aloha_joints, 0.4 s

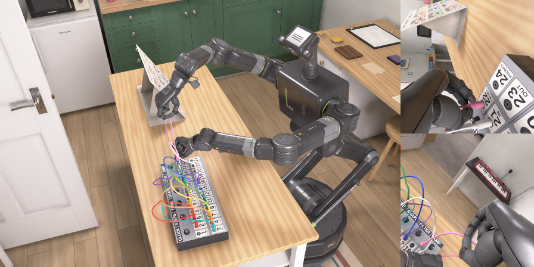R joints 131 14 -101 53 92 -77 40, 675 -100 312, 0 0 -100, 100 -2 0, 0, tips 18 40 107, 19 52 108, 6 45 62, -10 43 56, -22 42 51. L joints 103 9 -97 62 114 -36 -75, 657 -107 84, 59 -17 -79, 27 96 -1, 0, tips 10 -39 123, 23 -56 125, 7 -47 123, -10 -42 56, -22 -41 51. Torso joints 179. Base. Camera 1111 1047 1213, -34 -70 -63, -87 49 -6
[1.791, 0.155, -1.693, 1.089, 1.989, -0.636, -1.316, 0.00, 0.010, -0.039, 0.123, 0.023, -0.056, 0.125, 0.007, -0.047, 0.123, -0.010, -0.042, 0.056, -0.022, -0.041, 0.051, 2.281, 0.250, -1.757, 0.934, 1.607, -1.344, 0.702, 0.00, 0.018, 0.040, 0.107, 0.019, 0.052, 0.108, 0.006, 0.045, 0.062, -0.010, 0.043, 0.056, -0.022, 0.042, 0.051, 0.179, 0.000, 0.000, 0.000]

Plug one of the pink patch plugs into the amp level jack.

[1.801, 0.157, -1.691, 1.093, 1.983, -0.657, -1.303, 0.14, 0.015, -0.028, 0.124, 0.023, -0.066, 0.125, 0.007, -0.064, 0.125, -0.010, -0.040, 0.064, -0.021, -0.039, 0.058, 2.287, 0.253, -1.756, 0.939, 1.607, -1.346, 0.705, 0.00, 0.021, 0.061, 0.091, 0.024, 0.032, 0.092, 0.006, 0.045, 0.062, -0.010, 0.043, 0.056, -0.021, 0.041, 0.051, 0.179, 0.000, 0.000, 0.000]
